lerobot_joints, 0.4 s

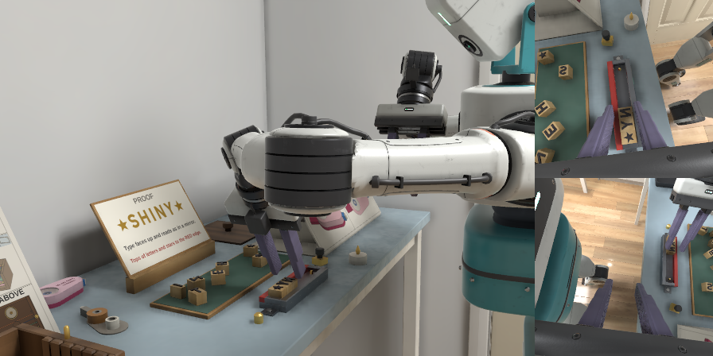R joints 80 40 -46 141 -73 91 16, 260 -48 179, 4 50 -87, 100 -8 0, 40. L joints 96 52 -97 109 -67 65 -44, 426 114 57, -5 -48 -88, -100 9 1, 36. Torso joints 296. Base. Camera 66 996 391, 40 -90 -18, -91 -40 -3
{"right_j1.pos": 79.5, "right_j2.pos": 40.4, "right_j3.pos": -45.7, "right_j4.pos": 140.6, "right_j5.pos": -73.5, "right_j6.pos": 90.5, "right_j7.pos": 16.2, "right_grip.pos": 31, "left_j1.pos": 96.3, "left_j2.pos": 52.4, "left_j3.pos": -97.2, "left_j4.pos": 108.7, "left_j5.pos": -67.2, "left_j6.pos": 65.2, "left_j7.pos": -44.1, "left_grip.pos": 28, "t1.pos": 295.7, "forward.pos": 0.0, "left.pos": 0.0, "turn_left.pos": 0.0}

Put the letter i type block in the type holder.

{"right_j1.pos": 79.3, "right_j2.pos": 40.5, "right_j3.pos": -45.9, "right_j4.pos": 140.8, "right_j5.pos": -73.8, "right_j6.pos": 90.4, "right_j7.pos": 16.1, "right_grip.pos": 31, "left_j1.pos": 96.5, "left_j2.pos": 47.2, "left_j3.pos": -94.6, "left_j4.pos": 88.6, "left_j5.pos": -59.8, "left_j6.pos": 74.7, "left_j7.pos": -60.0, "left_grip.pos": 28, "t1.pos": 297.5, "forward.pos": 0.0, "left.pos": 0.0, "turn_left.pos": 0.0}
